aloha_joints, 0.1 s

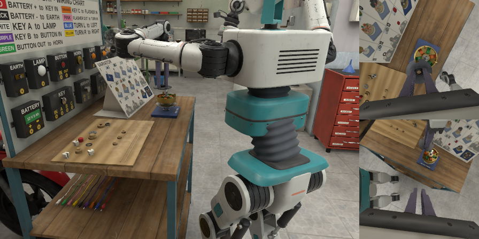R joints 149 18 -132 101 -28 58 -28, 422 -26 1089, 7 28 -96, 97 -23 0, 14. L joints 96 43 -84 91 95 -101 48, 495 231 984, -1 0 -100, 0 -100 0, 25. Torso joints 334. Base. Camera -633 664 1264, 85 -40 -36, -42 -91 1
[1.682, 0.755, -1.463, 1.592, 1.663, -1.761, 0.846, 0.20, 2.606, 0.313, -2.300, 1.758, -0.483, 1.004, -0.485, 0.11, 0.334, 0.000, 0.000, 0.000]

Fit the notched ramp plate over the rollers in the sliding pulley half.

[1.685, 0.655, -1.459, 1.472, 1.648, -1.760, 0.782, 0.12, 2.605, 0.314, -2.300, 1.758, -0.483, 1.004, -0.486, 0.11, 0.334, 0.000, 0.000, 0.000]
